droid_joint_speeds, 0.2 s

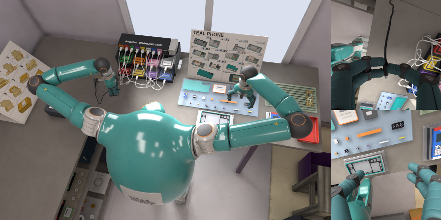R joints 83 102 -77 126 -78 79 -38, 328 -370 194, -1 0 -100, -19 -98 0, 85, tips 0 -51 146, 12 50 147, -12 50 147. L joints 61 91 -46 138 -83 87 77, 300 282 190, 3 -1 -100, 98 22 3, 3, tips 0 10 128, 12 -10 130, -12 -10 130. Torso joints 486. Base. Camera -357 -240 1348, 44 18 -88, 21 -97 -9

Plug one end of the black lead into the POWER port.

[0.00, 0.00, 0.00, 0.00, 0.00, 0.00, 0.00, 0.33, 0.000, 0.000, 0.000, 0.000, 0.000, 0.000, 0.000, 0.000, 0.000, 0.65, -0.99, -0.10, 0.06, 0.00, 0.62, 1.63, 1.00, 0.000, 0.000, 0.000, 0.000, 0.000, 0.000, 0.000, 0.000, 0.000, 0.000, 0.000, 0.000, 0.00]
